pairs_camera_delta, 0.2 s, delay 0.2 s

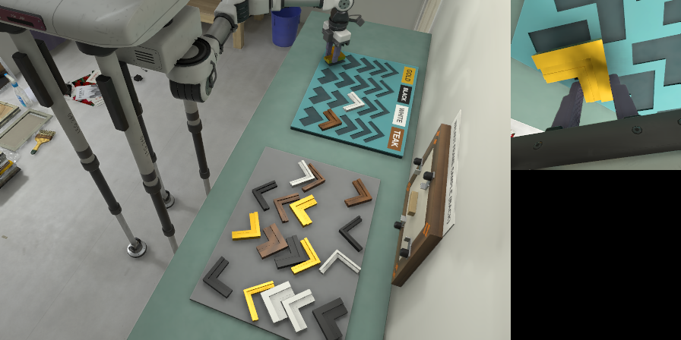R 292 -437 1408, -1 62 78, 44 71 -56, 35. Base. Camera 896, 0 -62 -79

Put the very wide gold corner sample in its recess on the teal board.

position x=+10 y=-8 z=+24 rotation rx=+0.4 ry=+1.1 rz=+1.2 grip=-10
